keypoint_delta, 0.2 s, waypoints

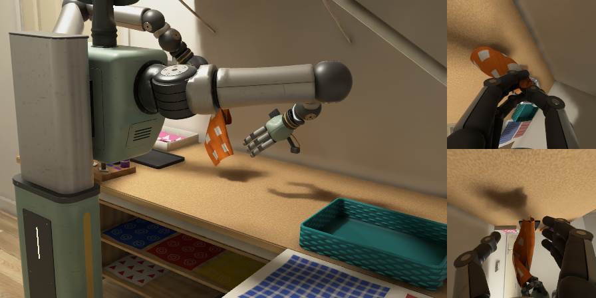R 128 447 1592, -56 65 51, -63 6 -77, 73, tips 0 -46 145, 23 44 146, 0 44 146, -23 44 147. L -16 302 1702, 67 74 5, 74 -67 4, 0, tips 0 6 144, 23 3 144, 0 -12 147, -23 4 144. Base. Camera 1373, 1 28 96, 100 -3 0

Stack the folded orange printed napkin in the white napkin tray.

R499501503491497500492494488t500500500i500500500m500500500r500500500 L500499507500500485500500487t500491495i500500500m500510496r500499500 B500500500
